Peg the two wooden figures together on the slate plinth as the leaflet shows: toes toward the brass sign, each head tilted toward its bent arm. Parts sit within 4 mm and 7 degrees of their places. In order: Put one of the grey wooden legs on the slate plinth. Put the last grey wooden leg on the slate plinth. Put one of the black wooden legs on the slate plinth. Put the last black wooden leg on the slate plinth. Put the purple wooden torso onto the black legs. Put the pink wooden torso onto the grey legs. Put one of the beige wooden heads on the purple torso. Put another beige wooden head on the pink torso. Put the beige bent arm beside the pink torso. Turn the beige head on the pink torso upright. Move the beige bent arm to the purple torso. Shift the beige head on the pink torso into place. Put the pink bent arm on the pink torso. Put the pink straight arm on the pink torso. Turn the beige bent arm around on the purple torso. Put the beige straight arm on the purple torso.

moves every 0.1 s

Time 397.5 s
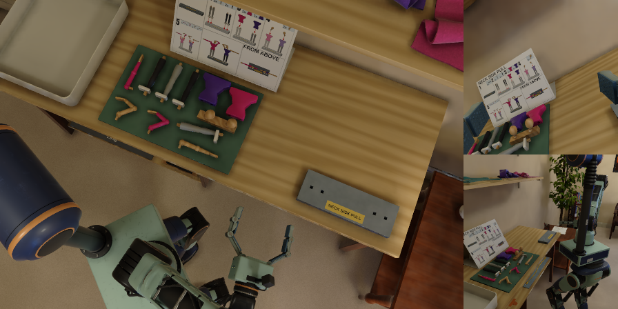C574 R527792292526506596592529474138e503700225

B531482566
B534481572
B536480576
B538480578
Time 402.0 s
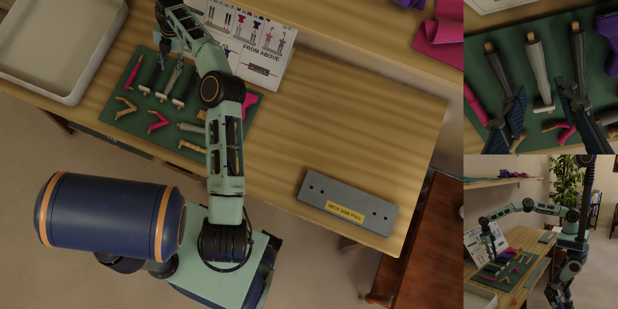C574 R452839426490597480593502462041e495752363

R495519500497501499500
R499511501
R500504501
hold
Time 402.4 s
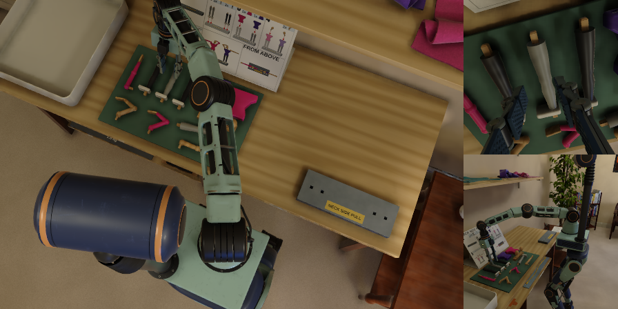C574 R451845426491597477592500462041e490759363

hold
R506505505501501500500
R511510509501502500500
R509516506
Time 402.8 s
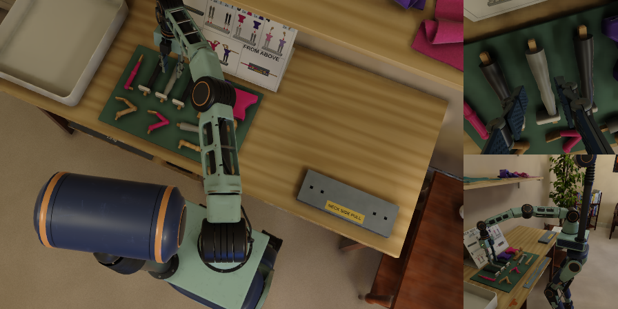C574 R453847428491597478592500460041e491761364

R503520500
R499520498
R499516498500501500460
R500509499
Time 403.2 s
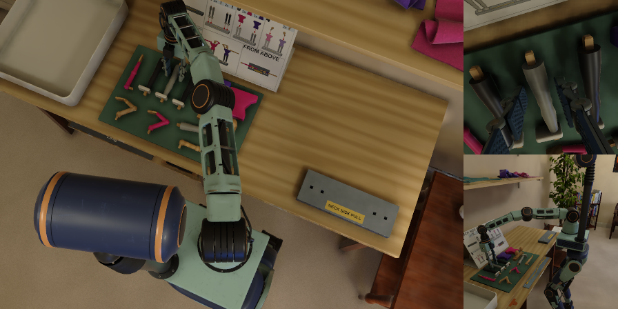C574 R453855428490597478591500460040e490766364

hold
hold
hold
hold
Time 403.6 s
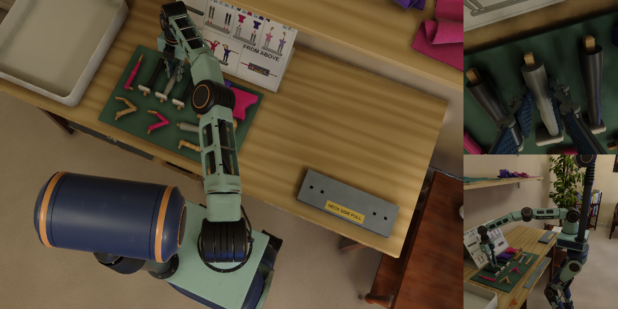C574 R454856428490597478591500459023e490766364

R500498500
R500487500
R501474499500498500500
R506464490501492500500
